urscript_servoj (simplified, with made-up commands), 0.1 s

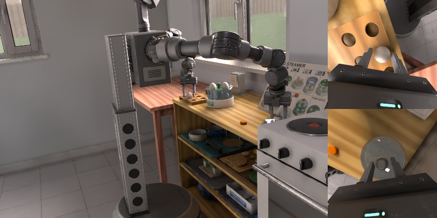R joints 102 66 -122 83 -56 14 -117, 525 -535 78, 17 18 -97, 72 -69 0, 46. L joints 96 44 -123 129 -52 -5 -130, 357 233 44, -13 -23 -97, -88 48 0, 55. Torso joints 727. Base. Camera -300 -1758 557, 22 94 -27, 96 -26 -9
right: servoj([1.7726, 1.1478, -2.1310, 1.4468, -0.9778, 0.2496, -2.0384])
right: rq_move(147)
left: servoj([1.6710, 0.7697, -2.1509, 2.2540, -0.9114, -0.0866, -2.2770])
left: rq_move(128)
set_torso([0.727])
set_base([0.000, 0.000, 0.0000])

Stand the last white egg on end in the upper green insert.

right: servoj([1.7659, 1.1466, -2.1313, 1.4438, -0.9703, 0.2491, -2.0392])
left: servoj([1.6612, 0.7725, -2.1442, 2.2494, -0.9135, -0.0921, -2.2826])
set_torso([0.729])
set_base([0.000, 0.000, -0.0003])
